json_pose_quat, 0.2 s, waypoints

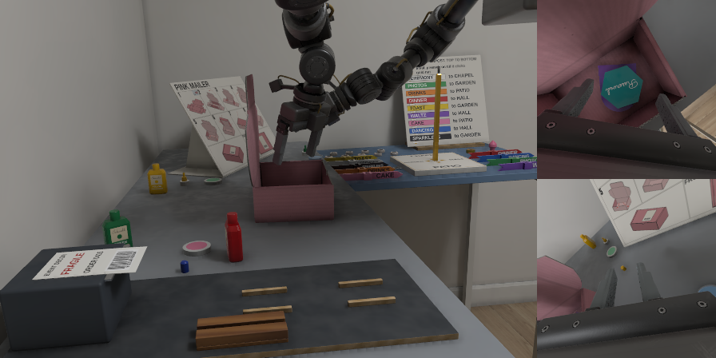R 566 -302 135, 87 17 -47, 0 -94 -34, 32. L 517 -60 105, 30 -18 -94, -53 -85 0, 96. Base. Camera 298 918 305, 27 -93 -25, -96 -27 -5
{"right": {"position": [0.566, -0.302, 0.135], "rotation": [0.151, -0.853, 0.087, -0.492], "gripper": 0.032}, "left": {"position": [0.517, -0.060, 0.105], "rotation": [0.047, 0.946, -0.271, 0.170], "gripper": 0.096}, "base": [0.000, 0.000, 0.000]}

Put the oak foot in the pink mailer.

{"right": {"position": [0.566, -0.301, 0.136]}, "left": {"position": [0.469, 0.097, 0.125], "rotation": [-0.028, 0.817, -0.555, 0.156], "gripper": 0.058}}
